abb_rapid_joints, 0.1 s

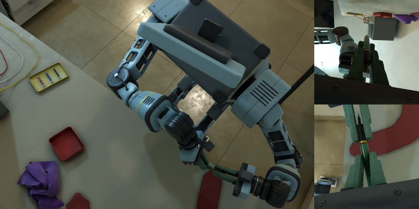R joints 118 -13 -67 85 -97 73 -20, 389 269 127, -12 64 -76, 92 36 16, 12. L joints 21 41 44 130 -56 78 -53, 371 315 125, 39 -91 -17, 92 36 15, 11. Torso joints 248. Base. Camera 760 298 1142, -36 -27 -89, -72 68 8
T_ROB_R: MoveAbsJ [117.7,-13.2,-67.2,85.3,-97.2,73.3,-20.4], vmax, fine, tool0;
T_ROB_R: g_MoveTo 12.2;
T_ROB_L: MoveAbsJ [20.9,41.4,44.0,130.2,-55.6,78.1,-52.8], vmax, fine, tool0;
T_ROB_L: g_MoveTo 11.4;
Set_torso [247.7];
Set_base [0.0,0.0,0.0];

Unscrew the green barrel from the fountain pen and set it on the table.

T_ROB_R: MoveAbsJ [117.8,-13.3,-67.3,85.3,-97.2,73.4,-20.3], vmax, fine, tool0;
T_ROB_R: g_MoveTo 0.2;
T_ROB_L: MoveAbsJ [14.8,45.8,45.0,130.6,-52.5,72.6,-29.1], vmax, fine, tool0;
T_ROB_L: g_MoveTo 0.0;
Set_base [0.0,0.1,0.0];
